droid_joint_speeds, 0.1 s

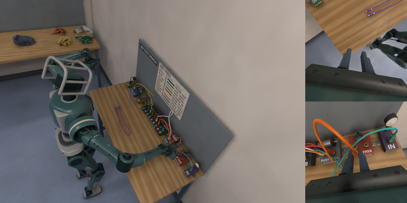R joints 98 70 -121 80 81 -25 22, 598 -498 128, 70 -2 -72, -2 -100 0, 16. L joints 106 102 -83 121 -73 97 155, 312 415 283, 19 -22 -96, -73 -68 1, 27. Torso joints 465. Base. Camera -44 -936 1344, 44 56 -70, 85 -51 13

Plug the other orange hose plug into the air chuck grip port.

[0.02, -0.01, -0.03, -0.01, 0.02, 0.01, -0.01, 1.00, 0.00, -0.01, 0.00, 0.00, 0.00, 0.00, 0.01, 0.75, -0.001, 0.000, 0.000, 0.00]
